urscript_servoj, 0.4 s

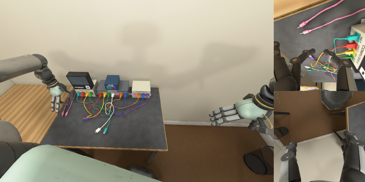R joints 144 57 -140 125 -74 21 59, 424 -329 276, 0 0 -100, 0 100 0, 126, tips 0 -75 145, 23 74 147, 0 74 147, -23 74 147. L joints 103 72 -130 66 -72 26 -103, 433 609 101, -7 -21 -98, 99 -11 -4, 22, tips 0 21 145, 23 -102 129, 0 -19 147, -23 -102 130. Torso joints 800. Base. Camera 131 21 702, 64 17 -75, 25 -97 0
servoj([2.5154, 0.9999, -2.4397, 2.1894, -1.2894, 0.3588, 1.0289]) # right
rq_move(0) # right
set_thumb([0.000, -0.075, 0.145]) # right
set_index([0.023, 0.074, 0.147]) # right
set_middle([0.000, 0.074, 0.147]) # right
set_ring([-0.023, 0.074, 0.147]) # right
servoj([1.8063, 1.2557, -2.2621, 1.1442, -1.2591, 0.4589, -1.7944]) # left
rq_move(211) # left
set_thumb([0.000, 0.021, 0.145]) # left
set_index([0.023, -0.102, 0.129]) # left
set_middle([0.000, -0.019, 0.147]) # left
set_ring([-0.023, -0.102, 0.130]) # left
set_torso([0.800])
set_base([0.000, 0.000, 0.0000])

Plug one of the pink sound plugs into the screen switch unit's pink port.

servoj([1.8570, 1.2820, -2.3197, 1.1962, -1.2862, 0.3868, -2.1658]) # left
set_middle([0.000, -0.020, 0.147]) # left
set_base([0.000, 0.000, -0.0002])
